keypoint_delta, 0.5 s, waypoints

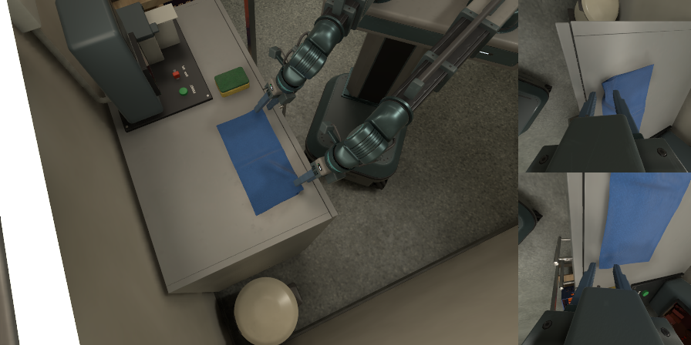R -5 792 503, -43 90 6, -83 -36 -42, 32. L 101 793 275, -43 90 -2, -83 -40 -40, 31. Camera 826, -2 94 35, 100 2 0

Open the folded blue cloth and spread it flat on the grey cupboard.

R471490450489478563489484559 L471490439484482577493475587
